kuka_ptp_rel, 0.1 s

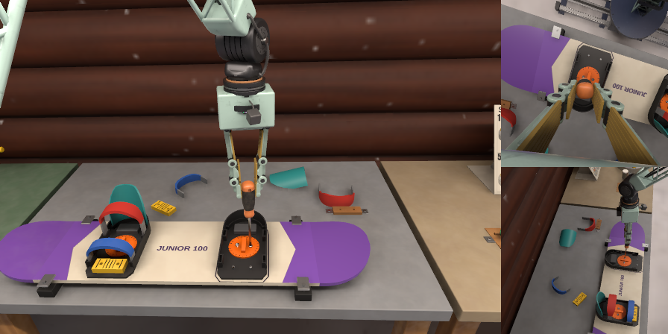R joints 28 28 111 -2 44 145, 621 -318 240, -6 0 -100, -15 99 1, 32. Torso joints 144. Camera -93 -367 717, 86 5 -51, 4 -100 -3

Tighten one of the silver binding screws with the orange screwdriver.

PTP_REL {A1 -0.25, A2 -0.13, A3 0.27, A4 -0.69, A5 -0.37, A6 -8.72}
GRIP(16.9)
